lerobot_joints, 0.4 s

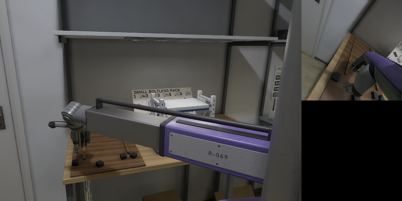R joints -54 90 263 -32 -68 59, 603 621 98, 2 1 -100, 100 1 2, 40, tips 15 20 122, 21 75 123, 4 75 123, -12 76 120, -27 77 107. Torso joints 693. Base. Camera -302 411 544, 96 -12 -25, -12 -99 1
{"j1.pos": -53.8, "j2.pos": 90.4, "j3.pos": 262.8, "j4.pos": -31.6, "j5.pos": -68.0, "j6.pos": 59.5, "grip.pos": 43, "thumb_x.pos": 14.6, "thumb_y.pos": 20.3, "thumb_z.pos": 121.8, "index_x.pos": 21.0, "index_y.pos": 75.2, "index_z.pos": 122.7, "middle_x.pos": 3.6, "middle_y.pos": 75.2, "middle_z.pos": 122.7, "ring_x.pos": -12.5, "ring_y.pos": 75.6, "ring_z.pos": 119.8, "little_x.pos": -27.5, "little_y.pos": 77.1, "little_z.pos": 107.3, "t1.pos": 693.3, "forward.pos": 0.0, "left.pos": 0.0, "turn_left.pos": 0.0}

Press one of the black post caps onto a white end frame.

{"j1.pos": -54.3, "j2.pos": 88.2, "j3.pos": 285.4, "j4.pos": -30.0, "j5.pos": -65.2, "j6.pos": 56.9, "grip.pos": 42, "thumb_x.pos": 14.7, "thumb_y.pos": 20.6, "thumb_z.pos": 121.6, "index_x.pos": 21.4, "index_y.pos": 74.9, "index_z.pos": 122.7, "middle_x.pos": 3.7, "middle_y.pos": 75.3, "middle_z.pos": 122.6, "ring_x.pos": -12.5, "ring_y.pos": 75.0, "ring_z.pos": 119.8, "little_x.pos": -27.6, "little_y.pos": 77.2, "little_z.pos": 107.1, "t1.pos": 693.3, "forward.pos": -0.2, "left.pos": 0.2, "turn_left.pos": 0.0}
